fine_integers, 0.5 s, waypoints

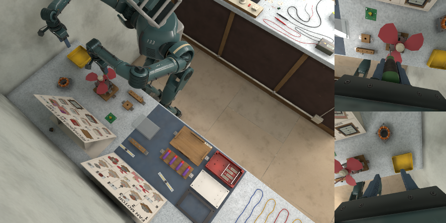R 471 -323 295, 1 0 -100, 18 -98 0, 56. L 389 -51 249, 0 0 -100, 12 -99 0, 29. Base. Camera 599 780 1422, -25 -31 -92, -77 64 0
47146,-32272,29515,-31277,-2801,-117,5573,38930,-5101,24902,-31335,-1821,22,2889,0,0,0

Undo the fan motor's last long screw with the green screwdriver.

47169,-32276,29495,-31276,-2801,-106,5572,38843,-4987,24705,-27653,-14898,31,98,0,17,1
